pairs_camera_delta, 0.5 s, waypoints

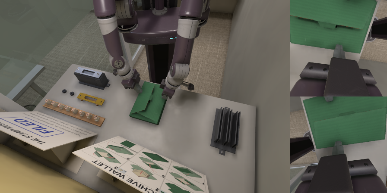R -32 -32 832, 42 58 70, -33 81 -48, 0. L 103 0 798, -15 47 87, 35 -80 49, 0. Base. Camera 722, -11 -54 -83

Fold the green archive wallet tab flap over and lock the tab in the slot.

R: position x=+0 y=+1 z=+2 rotation rx=+0.6 ry=-1.3 rz=+0.8 | L: position x=+23 y=-8 z=-22 rotation rx=-2.5 ry=+6.7 rz=-4.1 | base forward=+0 left=+0 turn_left=+0.0
